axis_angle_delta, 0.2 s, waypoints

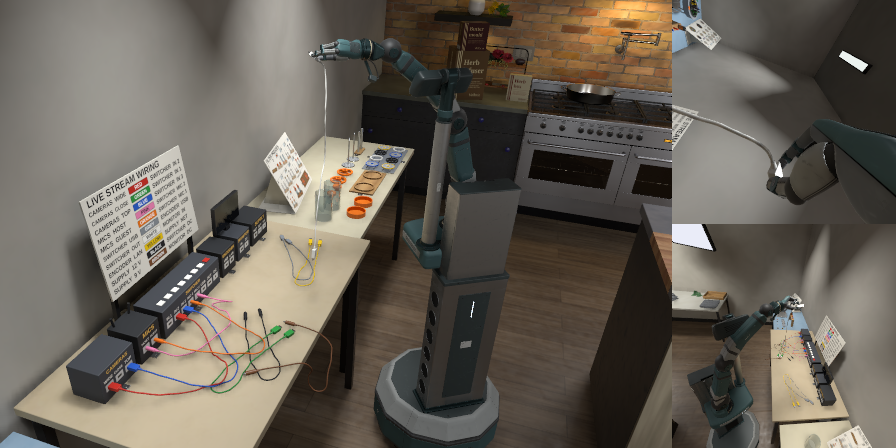R 56 577 1690, 47 84 -27, -69 54 48, 7, tips 15 31 124, 16 60 125, 7 45 62. Base. Camera -1653 957 2043, 85 -23 -48, -24 -97 3

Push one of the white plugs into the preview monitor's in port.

position: 0.0 0.0 0.0; rotation: 0.48 0.24 -0.84 0.5; gripper: 0.0; thumb: 0.2 2.6 -1.0; index: 0.5 -2.6 -1.1; middle: 0.0 0.0 0.0
base: 2.8 0.2 6.4
